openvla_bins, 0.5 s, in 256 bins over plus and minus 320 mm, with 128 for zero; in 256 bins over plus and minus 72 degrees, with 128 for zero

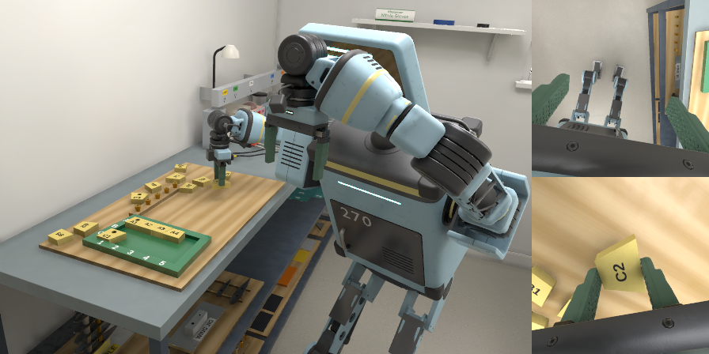R -164 9 1537, -5 93 37, 38 36 -85, 46. L 53 -24 848, -6 93 36, -74 -29 61, 110. Base. Camera 1513, 6 -93 -37

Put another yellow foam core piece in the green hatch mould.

99 144 84 126 153 138 103 128 128 128 128 128 128 255 128 128 128
